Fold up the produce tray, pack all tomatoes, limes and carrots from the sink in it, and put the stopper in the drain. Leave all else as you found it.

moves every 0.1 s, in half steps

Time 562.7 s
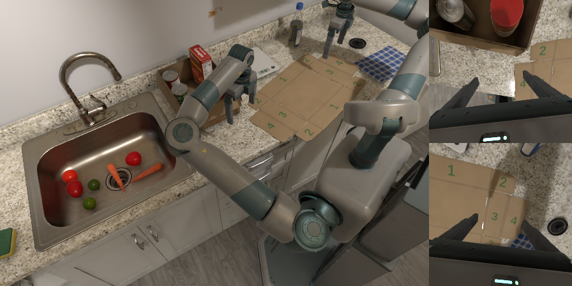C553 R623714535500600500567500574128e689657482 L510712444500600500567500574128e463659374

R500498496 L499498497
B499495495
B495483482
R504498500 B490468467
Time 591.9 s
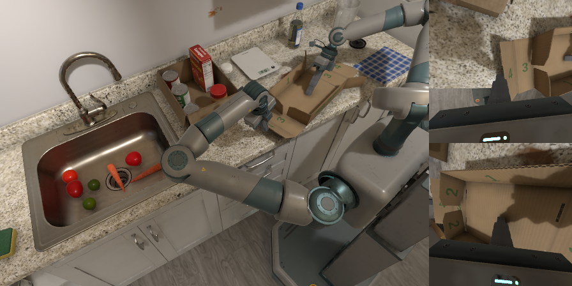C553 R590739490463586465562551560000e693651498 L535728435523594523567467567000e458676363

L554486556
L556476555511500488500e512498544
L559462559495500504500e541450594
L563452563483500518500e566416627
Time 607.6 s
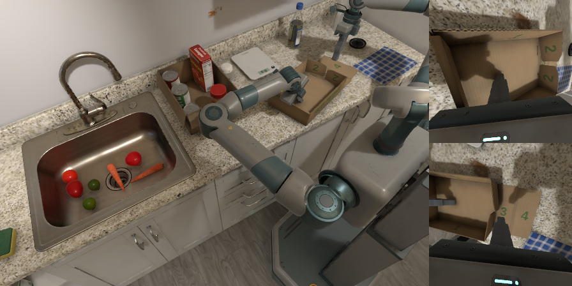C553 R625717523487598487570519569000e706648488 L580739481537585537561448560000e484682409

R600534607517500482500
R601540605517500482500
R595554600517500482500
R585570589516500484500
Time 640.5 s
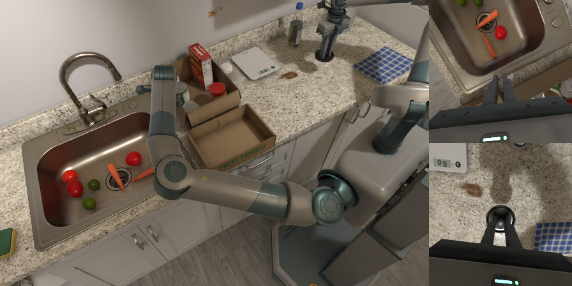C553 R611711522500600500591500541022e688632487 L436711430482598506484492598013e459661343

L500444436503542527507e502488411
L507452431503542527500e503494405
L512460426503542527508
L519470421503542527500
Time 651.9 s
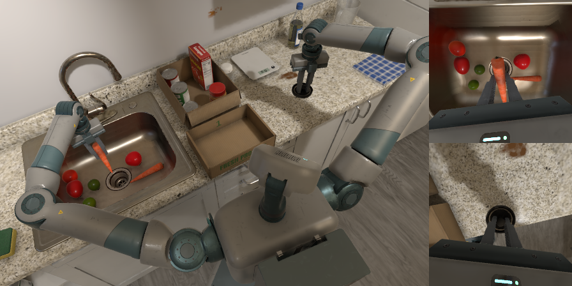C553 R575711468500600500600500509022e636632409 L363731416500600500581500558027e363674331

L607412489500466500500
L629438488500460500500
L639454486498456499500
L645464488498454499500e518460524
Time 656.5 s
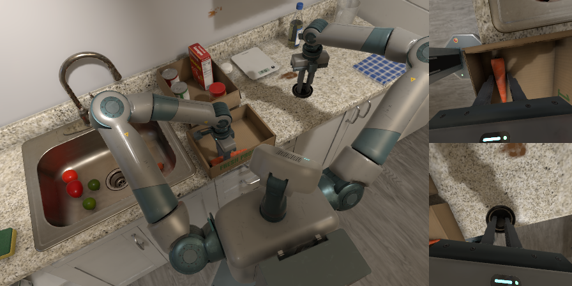C553 R575711468500600500600500509022e636632409 L490738405500600500455500589039e417634380

L499452497
L499418497
L497390498
L489370499e485458445
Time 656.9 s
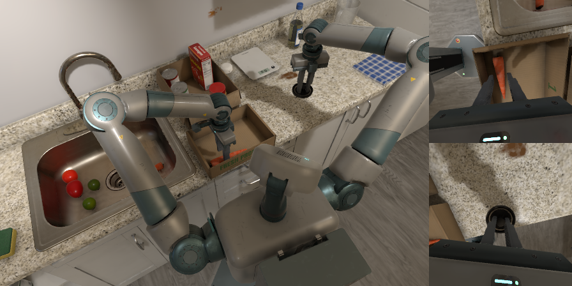C553 R575711468500600500600500509022e636632409 L490725405500600500455500589039e416630376

L477368501e478460442
L444394505e457480441
L412428510500500500508e435504445
L382468514e415528447
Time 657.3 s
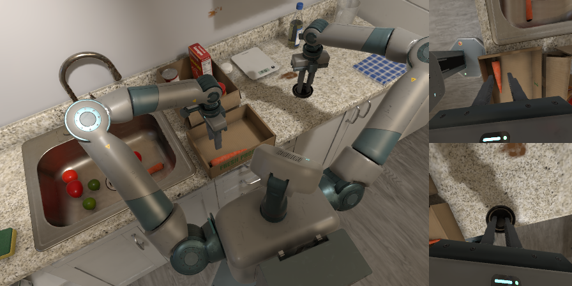C553 R576711468500600500600500509022e636632409 L481709407500600500455500589047e410626366

L365496515500498500500e408542451
L359514517e409552453
L359522517499498502508e414554454
L359528517e420558455
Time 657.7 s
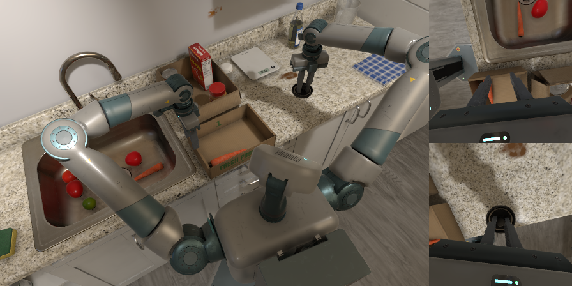C553 R575711468500600500600500509022e636632409 L461710409501600500454500589055e395633357

L361532518e424558455
L359534517e429560455
L361538518e435558456
L362540516e441558458
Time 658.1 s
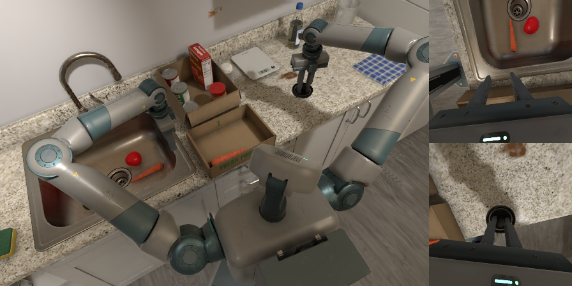C553 R575711468500600500600500509022e636632409 L439716413500600499454501589055e382643350

L364544517e446558461
L367546516e452558464
L369552516e459554467
L381566515
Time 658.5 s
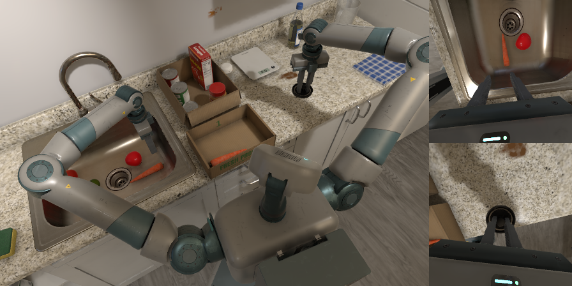C553 R575711468500600500600500509022e636632409 L418723416500600499454501589055e374652343

L399582512
L432604507
L460618502
L482610499e487546511
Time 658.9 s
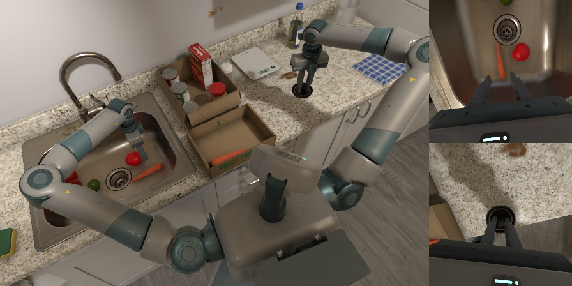C553 R575711468500600500600500509022e636632409 L404739418500600499454501589055e369662341

L494586499e491536511
L499552497e497520510
hold
hold
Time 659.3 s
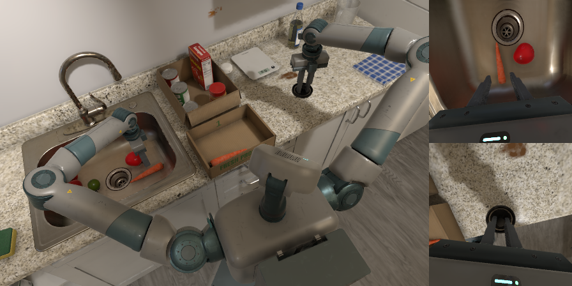C553 R575711468500600500600500509022e636632409 L403750418500600499454500589055e368666342

hold
hold
L499514497500500500497
L498534496
L495566493500498500497
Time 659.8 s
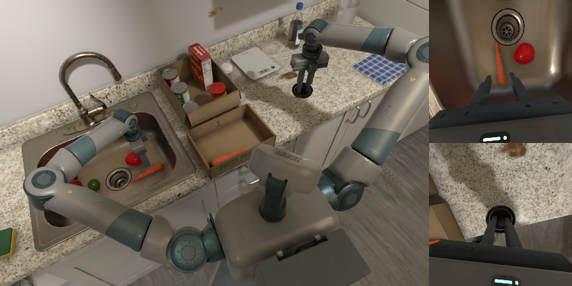C553 R575711468500600500600500509022e636632409 L403752418500600499454500589052e368667343

L493592492
L495606493501498498497e495546518
L497606494
L499586497502500501497
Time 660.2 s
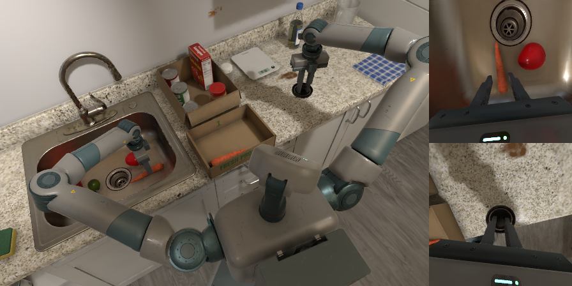C553 R575711468500600500600500509022e636632409 L403768417500600499453501588047e367674345

L502564497
L501538498502500501497
hold
L501506498500500500497
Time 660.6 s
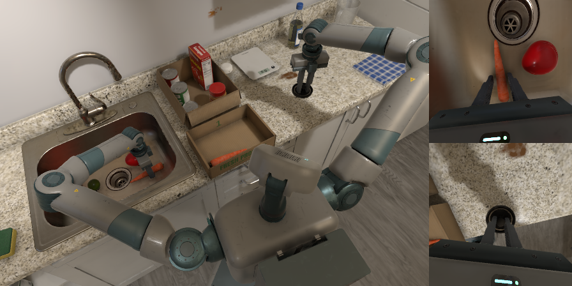C553 R575711468500600500600500509022e636632409 L403776417500600500453500588041e366678346

hold
L501498498500500500497
hold
L499498497500500500497
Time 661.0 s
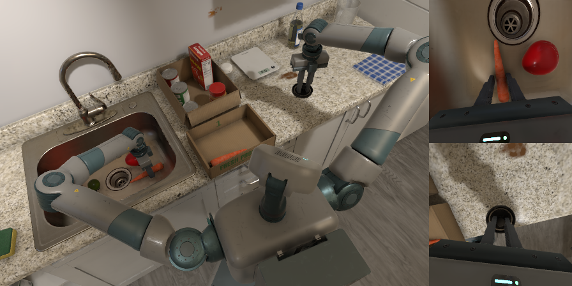C553 R575711468500600500600500509022e636632409 L403777417500600500453500588035e367678346

hold
L501498498500500500497
hold
L501498498500500500497
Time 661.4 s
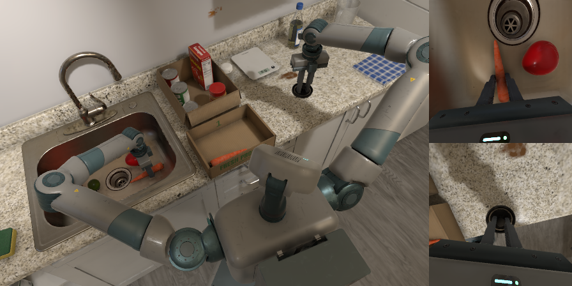C553 R575711468500600500600500509022e636632409 L403777417500600500453500588029e367678346

hold
L501498498500500500497
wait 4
L501476498
L499452497
